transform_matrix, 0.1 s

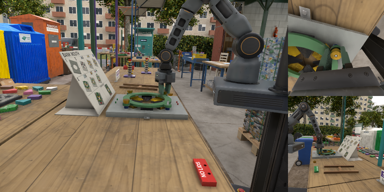R 428 27 65, 0 -1 -100, -74 -67 1, 27. Base. Camera 222 1007 302, 30 -92 -26, -95 -32 3
matrix: 0.673 -0.740 0.000 0.428 -0.740 -0.673 -0.010 0.027 0.008 0.007 -1.000 0.065; gripper: 0.027
base: 0.000 0.000 0.000

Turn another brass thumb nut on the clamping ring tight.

matrix: 0.588 -0.809 0.001 0.427 -0.809 -0.588 -0.006 0.027 0.006 0.003 -1.000 0.065; gripper: 0.019
